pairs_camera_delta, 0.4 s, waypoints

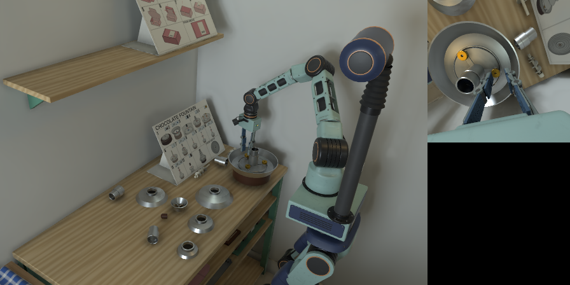R 163 32 1966, -5 86 50, -68 -40 62, 34. Base. Camera 1897, 6 -87 -50

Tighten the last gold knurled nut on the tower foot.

position x=+4 y=+10 z=-4 rotation rx=+2.8 ry=-44.5 rz=-25.7 | base forward=+0 left=+0 turn_left=+0.0
